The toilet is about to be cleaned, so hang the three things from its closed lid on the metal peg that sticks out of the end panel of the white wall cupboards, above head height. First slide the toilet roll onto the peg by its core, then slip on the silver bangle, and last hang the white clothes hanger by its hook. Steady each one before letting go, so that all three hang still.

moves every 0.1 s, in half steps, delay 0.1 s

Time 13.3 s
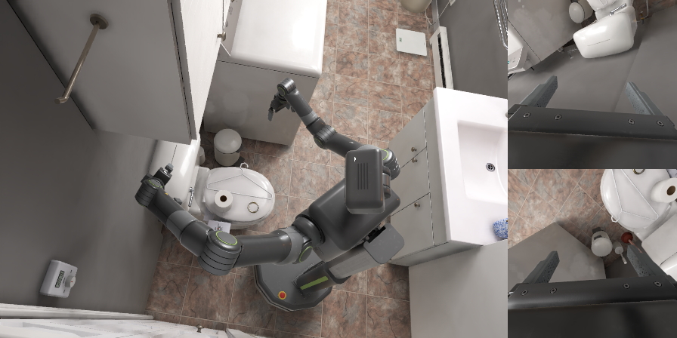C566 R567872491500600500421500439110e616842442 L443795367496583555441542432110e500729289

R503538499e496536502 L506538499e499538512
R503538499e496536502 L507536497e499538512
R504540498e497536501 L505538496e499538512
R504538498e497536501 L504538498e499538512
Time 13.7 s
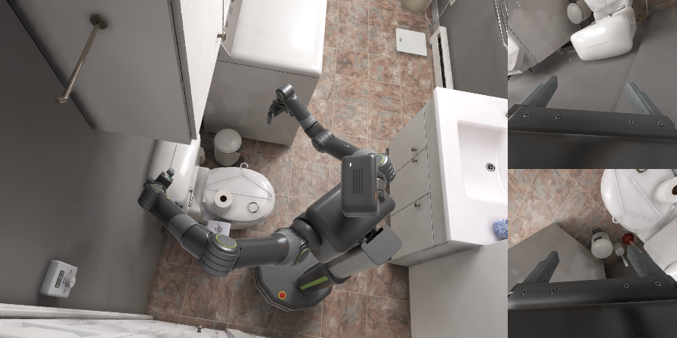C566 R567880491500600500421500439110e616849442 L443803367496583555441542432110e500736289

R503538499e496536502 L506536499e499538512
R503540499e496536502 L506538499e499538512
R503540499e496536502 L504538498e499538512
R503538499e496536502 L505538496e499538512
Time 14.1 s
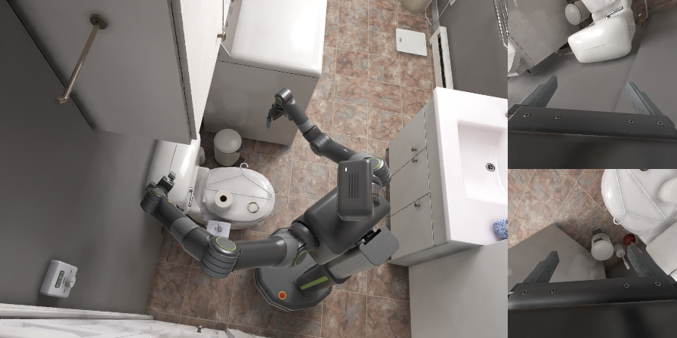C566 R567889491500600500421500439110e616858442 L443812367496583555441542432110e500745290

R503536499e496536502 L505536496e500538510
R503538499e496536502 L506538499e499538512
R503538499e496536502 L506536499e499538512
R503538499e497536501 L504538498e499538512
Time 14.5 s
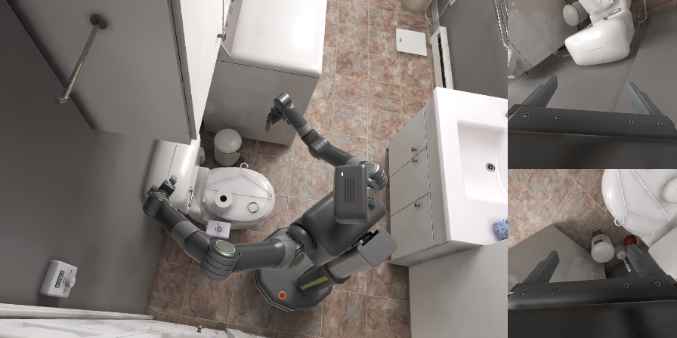C566 R567898491500600500421500439110e616867442 L443821367496583555441542432110e500754290

R503540499e497538501 L504538498e499538512
R504540498e497538501 L504540498e499538512
R504536498e496536502 L504536498e500538510
R503538499e496536502 L507536497e500538510
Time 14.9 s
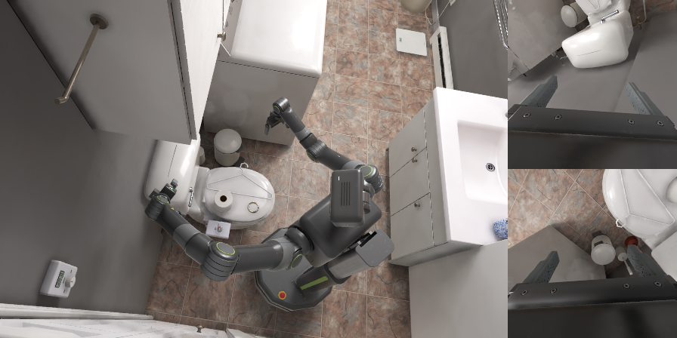C566 R567907491500600500421500439110e616876442 L443830367496583555441542432110e500763290

R503538499e496536502 L506536499e500538510
R503538499e496536502 L504538498e499538512
R503538499e496536502 L504538498e499538512
R503540499e497536501 L504538498e500538510
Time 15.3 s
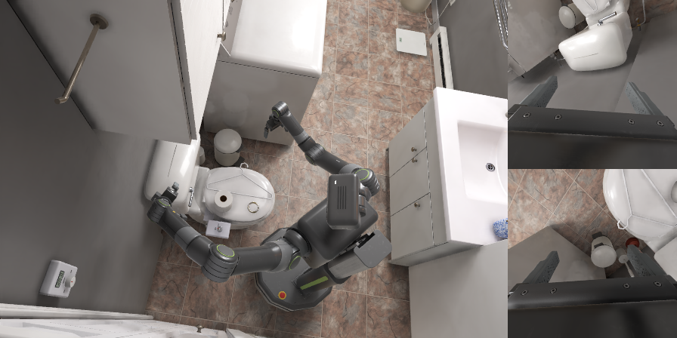C566 R567916491500600500421500439110e616885442 L443839367496583555441542432110e500772290

R503540499e497536501 L504538498e500538510
R501538498e496536502 L504536498e500538510
R501534498e496536502 L504534498e500538510
R503530499e497534505 L506528499e502536508
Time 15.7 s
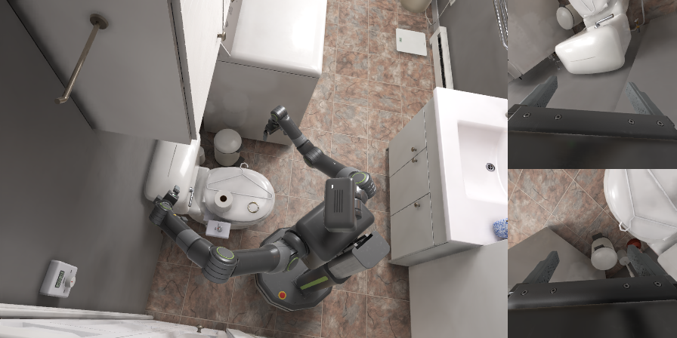C566 R567925491500600500421500439110e616894442 L443848367496583555441542432110e500781290

R503524499e497528505 L506522499e503530509
R503516499e496518502 L504514498e500520510
R503508499e497508501 L504508498e499508509
hold
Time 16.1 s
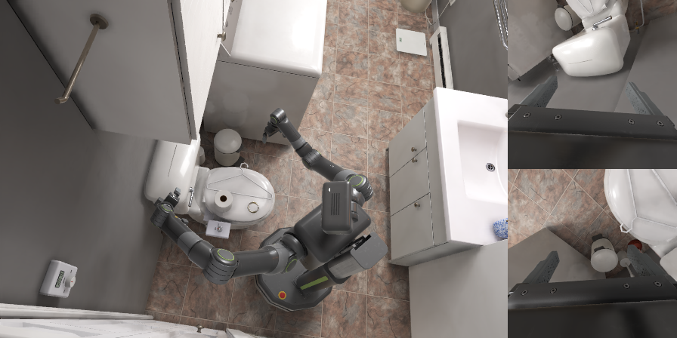C566 R567931491500600500421500439110e615901443 L443853367496583555441542432110e500788290

hold
L512500511508500496500
L519498525517498493500
L524492536526496491500
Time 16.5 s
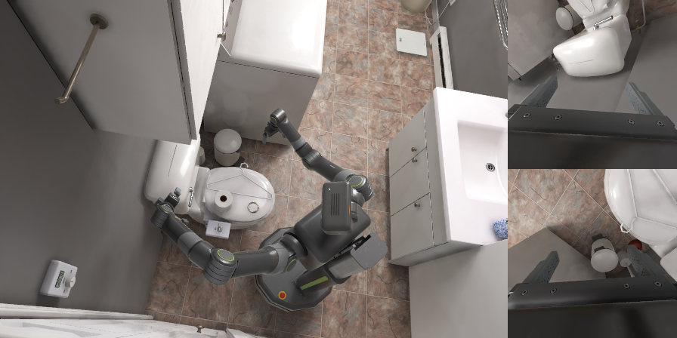C566 R567931491500600500421500439110e615901443 L444854368497582557441545433110e500788290

L528480544533494491500
L530468545536492491500
L529458542536488491500
L529450539535486492500
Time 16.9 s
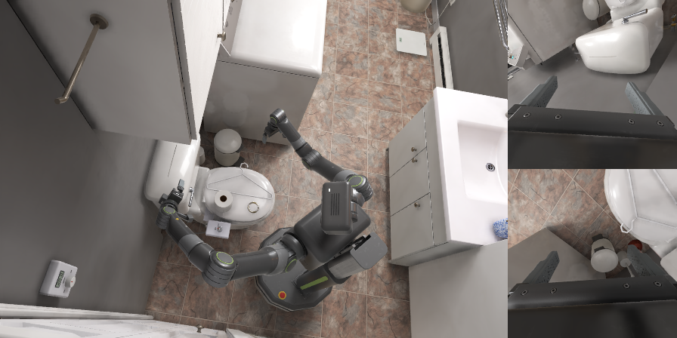C566 R567931491500600500421500439110e615901443 L449850377499567574448563443110e500790287

L531442536532486493500
L537440531530484492500
L542440527530482492500
L549446517527480489500
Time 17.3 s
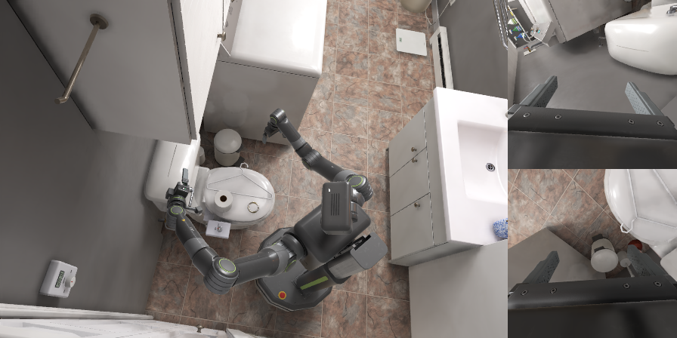C566 R567931491500600500421500439110e615901443 L456837387492544589460581456110e502790280

L553454508522478489500
L553468500520478489500
L549482493515480489500
L542492485514482490500
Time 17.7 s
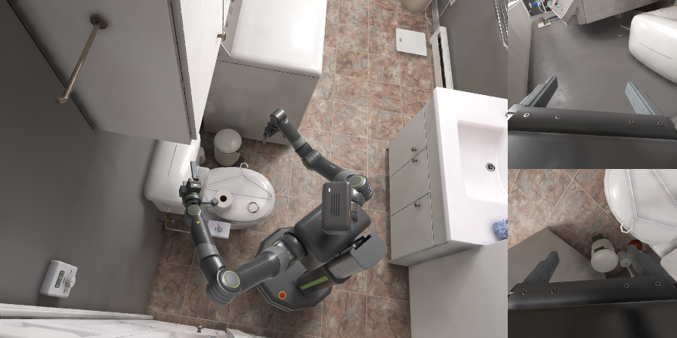C566 R567931491500600500421500439110e615901443 L467829390479531593474590464110e504793271

L535498481513484492500
L526504479513484492500
L516506480515486493500
R503500499 L507506483513488495500
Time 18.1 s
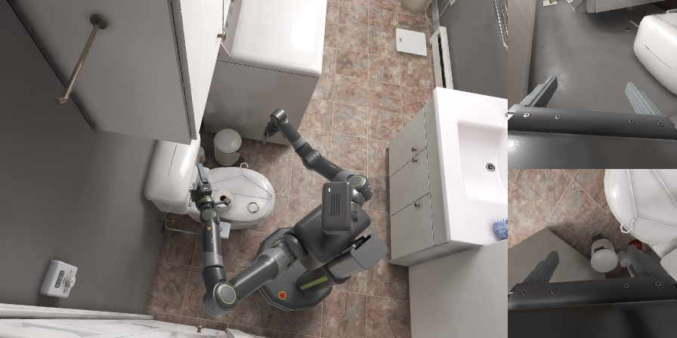C566 R567931491500600500421500439110e615901443 L473829387469523592485594471110e498807263

L502512487510492492500e458594488
L501514491507494493500e467576494
L497516493507494493500e480548501
L495516497508494491500e473570503
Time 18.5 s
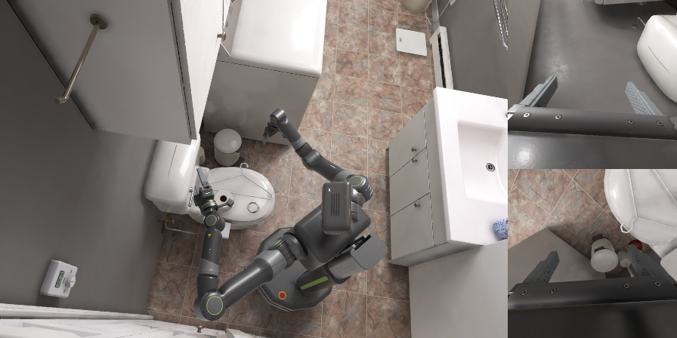C566 R567931491500600500421500439110e615901443 L473832385465519592491597477110e492821261

R501500498499500502475 L496522499507496490500
R497514491496506502500 L494534508505500486500
R491530482492512502500 L494544513504500483500
R483548469486520503500 L495558518505502479500
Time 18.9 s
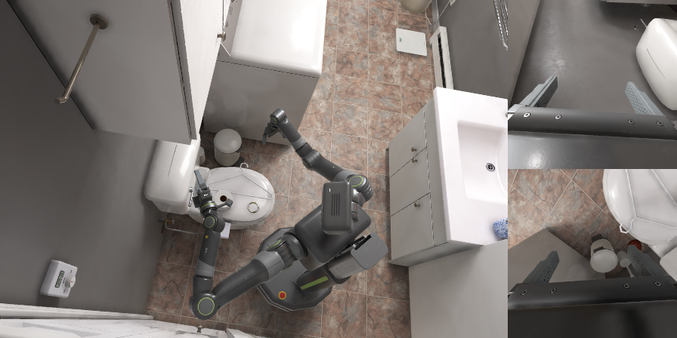C566 R566932490500600499420499440110e615902442 L471838386464517592500598482110e485841264

R479558456482526505500 L500570524503502475500
R479562449481528504500 L504586529501504471500
R479560442479528502500 L509596533500506468500
R482554439479530502500 L514600532500508466500
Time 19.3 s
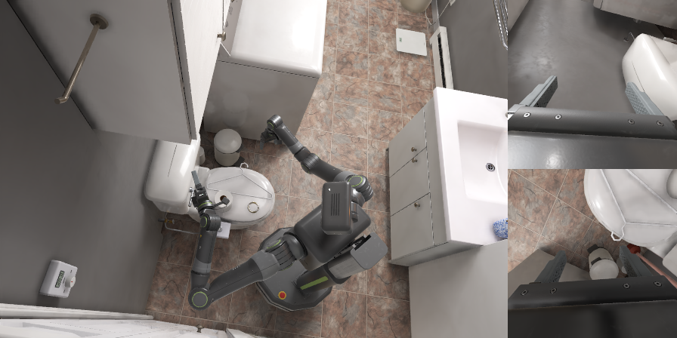C566 R562945482496599486411491456085e614905438 L470854392469521593518597484110e482871274

R485550434477530501500 L518602530497506466500
R486542429476528500500 L522604525495506465500
R487538428476528500500 L522604520495504465500
R488532426476528500500 L524602514494502467500
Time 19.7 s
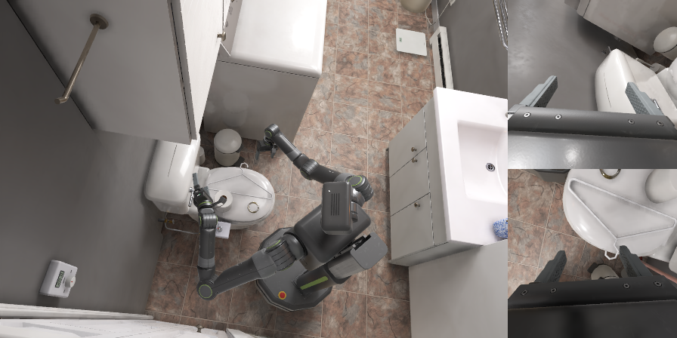C566 R557957465490594469403484483085e614912430 L474880399482531594545587480110e494901286

R492528424474528499500 L526604511494502467500
R493526422475526497500 L528606505494500467500
R493524422475526497500 L529604501493498468500
R493522422475528497500 L531604497493498468500
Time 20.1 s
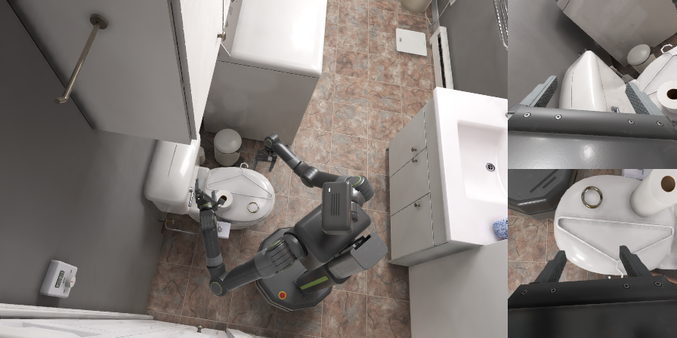C566 R555964448484587454401485507085e616919421 L480904402491538592566572477110e507916289

R495522423475528497500 L532604493493496468500
R493520422475526497500 L532604488490494469500
R494520425475526497500 L532602486490494469500
R492520427475526497500 L527594485491494472500
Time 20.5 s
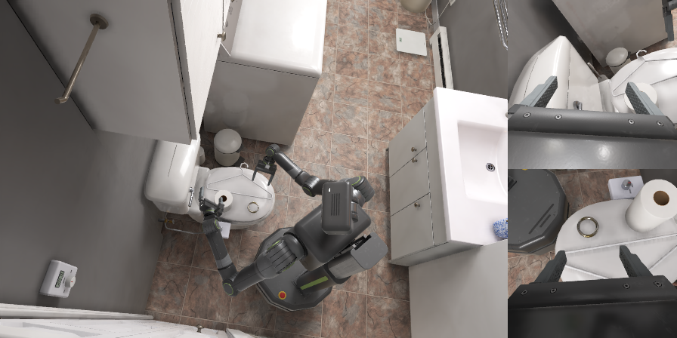C566 R553968433476579444404490527085e619924413 L485924400498544590580555475110e518923289

R493518432478524497500 L525582485490494476500
R495514448482518497500 L522564486492496480500
R497510466488512499500 L517546490495496487500
R500504483493506500500 L508524496497498493500
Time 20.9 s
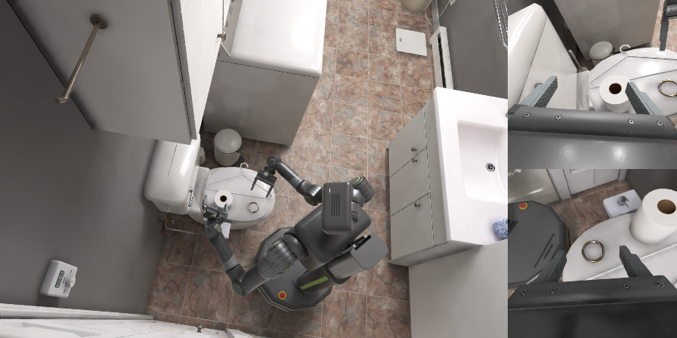C566 R551973419467570437411499545085e622928403 L491943397503549587590536476110e528928289

hold
L501498498
hold
hold
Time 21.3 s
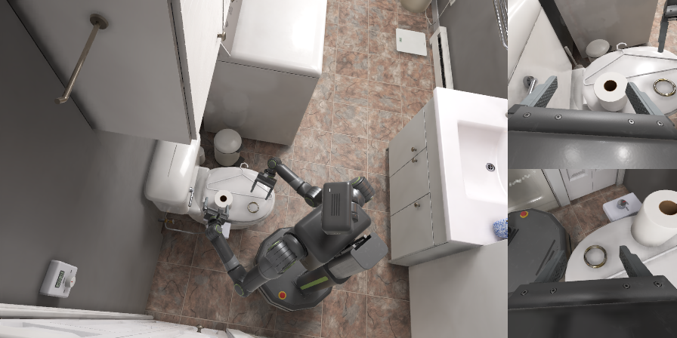C566 R551973417465568435412500547085e622929401 L492946396504550586591533476110e530929289

hold
L500498500
R503498499 L498500503
hold
R503498499 L500498500
hold
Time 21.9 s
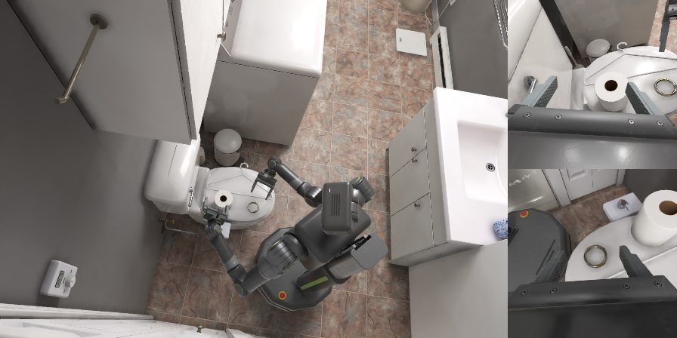C566 R551973417465568435412500547085e622929401 L491947397504550586591533476110e530929289

hold
R502510501 L504512501499498497500
R503522502 L507526500497496493500
R502528504 L510532500496496492500
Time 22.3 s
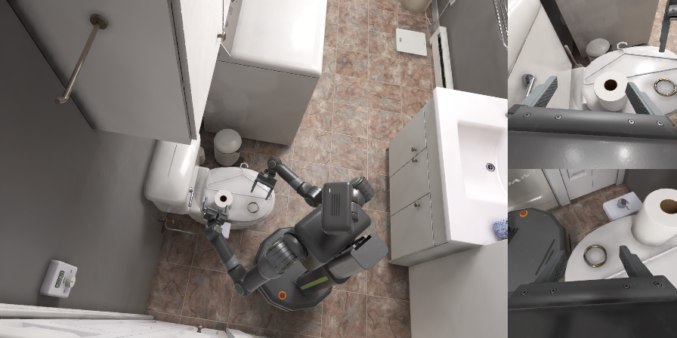C566 R551975417465568435412500547085e622929401 L491949397504551586592531477110e530929290

R502530504 L510534500497498491500
R502530504 L508536498497498491500
R502530501 L507536500497496491500
R502530501 L510534500497496491500
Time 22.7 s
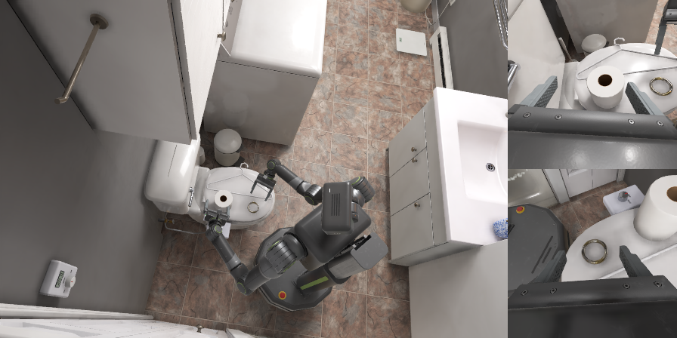C566 R551982418466568435412500547085e622928404 L493957397506552585595524479110e533930291

R502528504 L510534500497496491500
R502526504 L510536500497496491500
R503524502 L507536500497498491500
R503514502 L507536500496498492500
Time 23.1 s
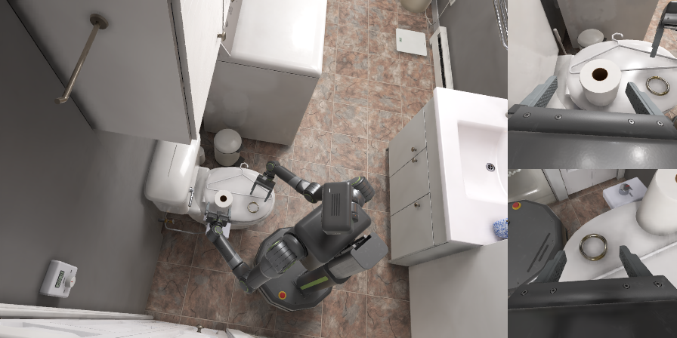C566 R551988418466568435412500547085e621927406 L495965397508554584597516481110e536932293

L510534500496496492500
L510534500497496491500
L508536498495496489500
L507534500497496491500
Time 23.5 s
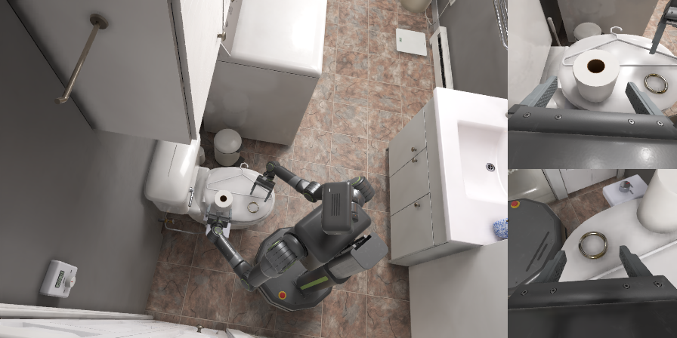C566 R551990419465568435412500547085e620926407 L496973397509556583598509483110e538933296

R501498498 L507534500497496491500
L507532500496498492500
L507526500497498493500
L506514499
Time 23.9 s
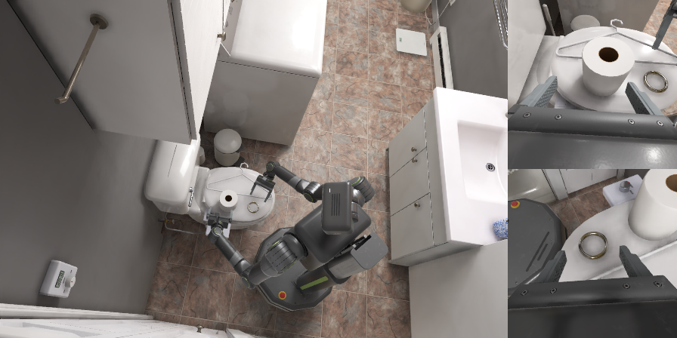C566 R551990419465568435412500547085e620926407 L498981397511557581599501485110e538933299

hold
hold
R495510489503500499500 L517508504
R490522479507500497500 L531518512
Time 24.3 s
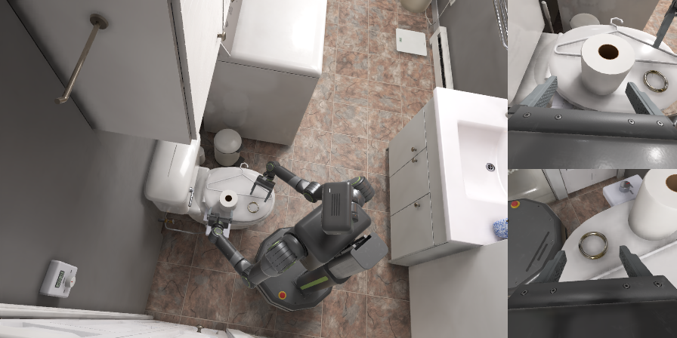C566 R551990418465568436412500547085e620926407 L498982397512557581599500486110e539933299

R484532467511500495500 L539528527
R480540462512500494500 L539532542
R482540466511500495500 L527526545
R487534474509500497500 L512516542
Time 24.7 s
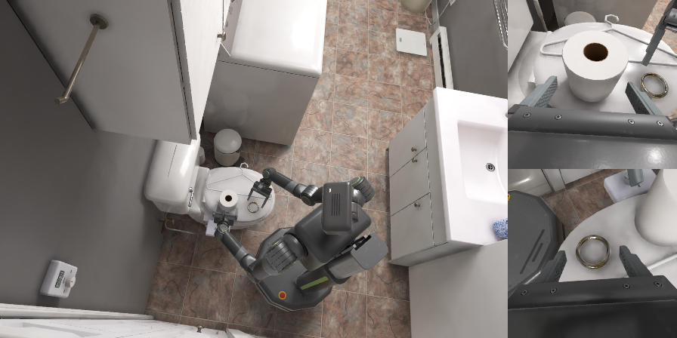C566 R547998411468574441412500547085e617926402 L506989404512557581599500486110e545935305

R491526482 L505508535
R495522489 L505506528
R497520493501500498500 L506504526
R499518494 L505502528
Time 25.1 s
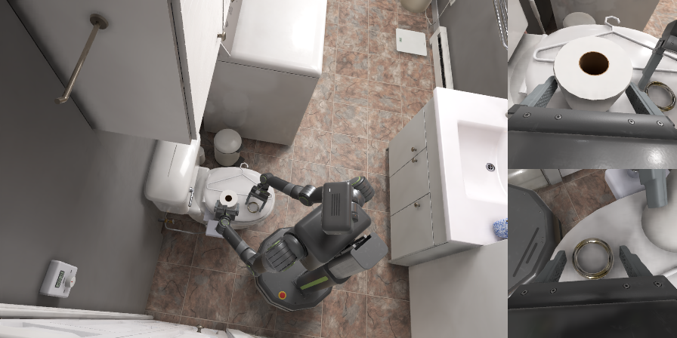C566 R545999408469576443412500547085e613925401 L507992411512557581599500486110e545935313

R499510497 L506502526
L506502523
L503502514
hold
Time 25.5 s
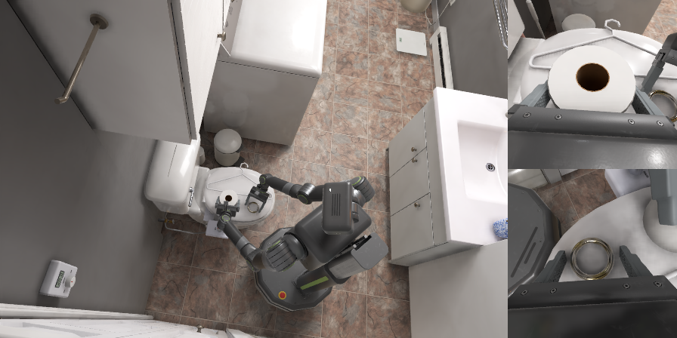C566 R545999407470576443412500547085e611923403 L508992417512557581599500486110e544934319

hold
R504504498500500500460 L500498500498500499488
R504504498500500500460
R502504497500500500460
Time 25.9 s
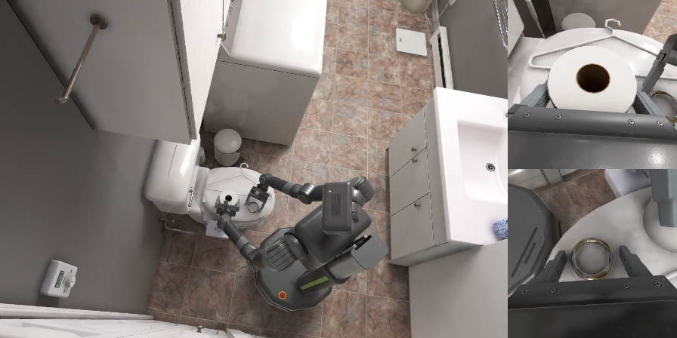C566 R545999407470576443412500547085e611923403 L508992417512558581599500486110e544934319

L501498498
R502504497503500499460
R502504497503500499490
R502504497500500500490
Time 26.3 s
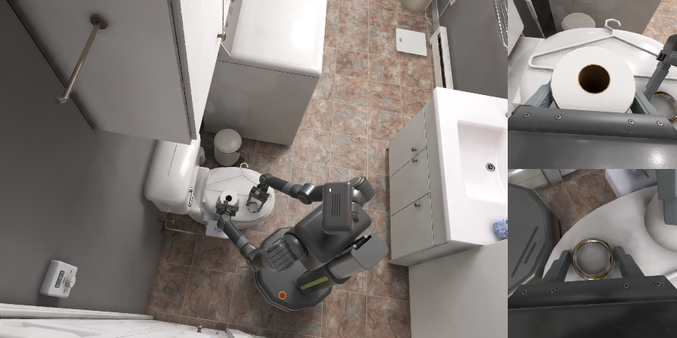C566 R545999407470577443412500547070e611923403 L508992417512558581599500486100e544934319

R502504497500502500490
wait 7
L500500500
hold
hold
R503486507 L499480497
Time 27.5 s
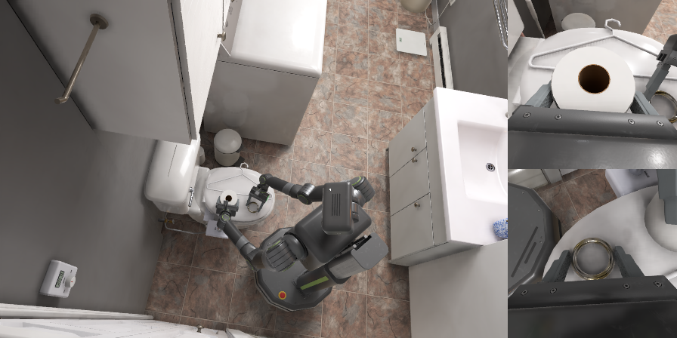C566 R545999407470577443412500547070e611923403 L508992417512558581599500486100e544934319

R504464519 L497456493
R504434532501500503500 L497426491504500501500
R503416541501498506500 L495406487506500499500
R494406544499498512500 L488394489508502498500
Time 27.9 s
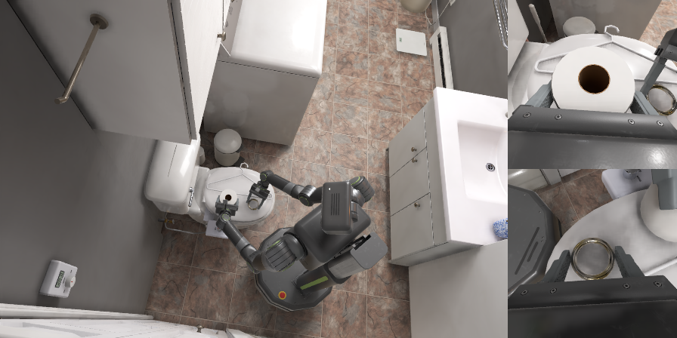C566 R545996413469577444412499547070e616926401 L507981415512557582599500486100e545935313

R483402542497498518500 L482392490511502498500
R470398536497496525500 L475392490516502499500
R463396528499496529500 L474394489518504498500
R462394523500496532500 L471394489518506498500
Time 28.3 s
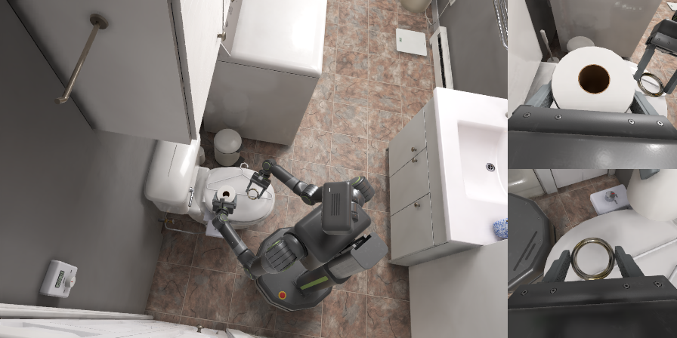C566 R541977421460572443412488546070e617926404 L503960413513550585599500485100e540934308

R464398517500498532500 L471396489518506498500
R473418511502498526500 L479416492514504497500
R482442505500498517500 L487442494510502500500
R492470502500500510500 L493470495
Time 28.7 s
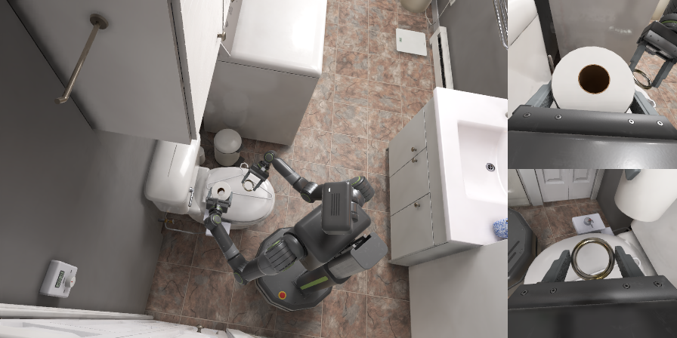C566 R534956425447563443416469544070e616925406 L497939411518539590598500481100e528930302

R500490500
hold
hold
R496478499501498506500 L497478498503502499500
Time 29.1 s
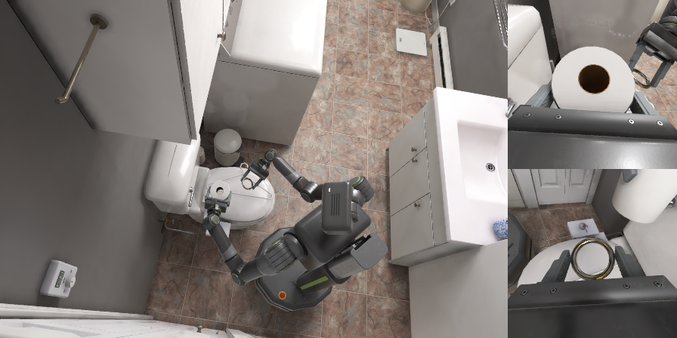C566 R532952425444560443417465544070e616925406 L496936411518537591598500480099e526929301

R489454502501498513500 L490454493507502497500
R482426502502498521500 L481428489509504497500
R477404501502498528500 L473408486512504496500
R476392500503498531500 L467400484515504496500
